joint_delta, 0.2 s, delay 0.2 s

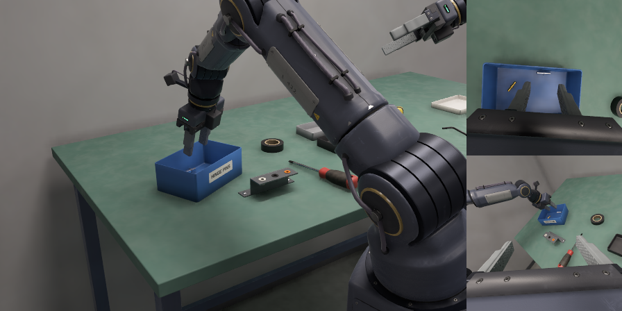R joints 18 -18 -10 123 49 64 103, 356 -222 316, 57 70 -43, 56 -71 -42, 110. L joints -13 53 0 70 -29 42 41, 662 85 88, 37 -7 -93, 20 -97 15, 47. Torso joints 522. Camera -208 749 510, 69 -62 -38, -68 -74 -3

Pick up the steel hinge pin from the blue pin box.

L505525505464507532488500
